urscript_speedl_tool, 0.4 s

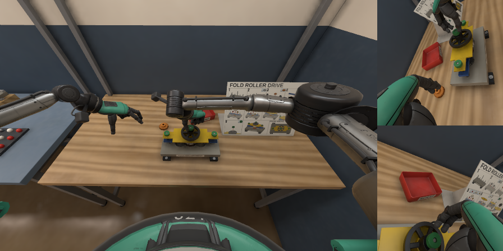R 9 421 375, 0 100 0, 57 0 82, 35, tips 15 22 124, 24 72 125, 6 72 125, -10 40 66, -21 39 60. L -265 409 359, 0 100 0, -83 0 -56, 96, tips 15 12 123, 24 -105 124, 6 -106 125, -10 -40 66, -22 -39 60. Base. Head 0 47. Camera 604, 0 75 66, 100 0 0

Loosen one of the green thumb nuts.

speedl(in_tool([-0.001, -0.002, 0.028, 0.01, 0.00, 0.88]), a=5) # right
rq_move(163) # right
set_thumb([0.000, 0.000, 0.000]) # right
set_index([0.000, 0.000, 0.000]) # right
set_middle([0.000, 0.000, 0.000]) # right
set_ring([0.000, 0.000, 0.000]) # right
set_little([0.000, 0.000, 0.000]) # right
speedl(in_tool([0.000, 0.000, 0.000, 0.00, 0.00, 0.00]), a=5) # left
rq_move(0) # left
set_thumb([0.000, 0.000, 0.000]) # left
set_index([0.000, 0.000, 0.000]) # left
set_middle([0.000, 0.000, 0.000]) # left
set_ring([0.000, 0.000, 0.000]) # left
set_little([0.000, 0.000, 0.000]) # left
set_base([0.000, 0.000, 0.000])
set_head([0.00, 0.00])
